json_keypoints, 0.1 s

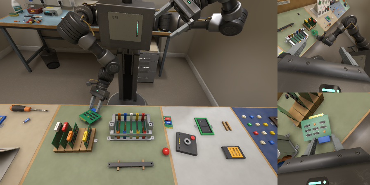R 563 -128 26, 64 -26 -72, -53 -83 -17, 50. L 452 199 472, 26 -77 -58, -79 -51 33, 110. Base. Camera 1013 110 639, -71 1 -71, -5 100 7
{"right": {"points": [486.5, -96.7, 113.1, 581.6, -99.5, 32.0, 544.4, -157.5, 20.4]}, "left": {"points": [420.9, 291.4, 541.3, 400.4, 165.3, 493.1, 503.3, 232.1, 450.0]}, "base": [0.0, 0.0, 0.000]}

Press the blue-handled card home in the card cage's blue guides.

{"right": {"points": [487.7, -97.4, 110.0, 582.8, -100.3, 28.9, 545.5, -158.2, 17.4]}, "left": {"points": [420.9, 291.2, 541.3, 400.3, 165.2, 493.1, 503.2, 232.0, 450.0]}, "base": [-0.1, 0.0, 0.000]}
